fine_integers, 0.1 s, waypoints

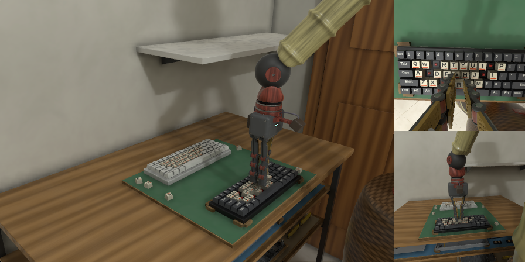R 341 294 77, 0 0 -100, 25 -97 0, 14. Camera -173 912 512, 73 -57 -37, -61 -79 2
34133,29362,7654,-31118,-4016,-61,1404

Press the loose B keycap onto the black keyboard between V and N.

33761,29044,7197,-31235,-2941,84,1102
